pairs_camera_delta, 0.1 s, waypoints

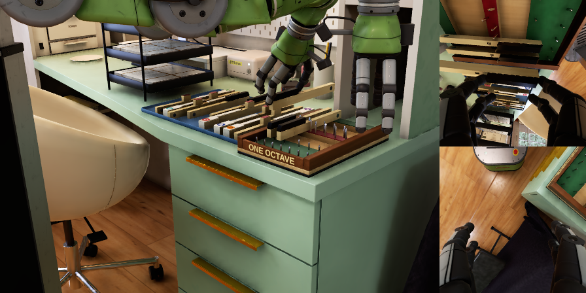R 238 -58 795, 3 94 35, 19 -35 92, 126, tips 18 -74 147, 18 74 147, -18 74 147, -18 -74 147. L 134 -131 1128, -21 69 70, -73 36 -58, 84, tips 18 49 147, 18 -51 147, -18 -38 147, -18 37 147. Base. Camera 407, -3 -94 -35

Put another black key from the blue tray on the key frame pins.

R: position x=+0 y=+1 z=+0 rotation rx=+0.1 ry=+0.0 rz=+0.0 | L: position x=+29 y=+16 z=-34 rotation rx=-0.4 ry=+0.5 rz=-0.2 grip=-16 thumb thumb_x=+0 thumb_y=-9 thumb_z=+0 index index_x=+0 index_y=+12 index_z=+0 middle middle_x=+0 middle_y=-2 middle_z=-1 ring ring_x=+0 ring_y=+2 ring_z=+0 | base forward=+0 left=+0 turn_left=+0.0
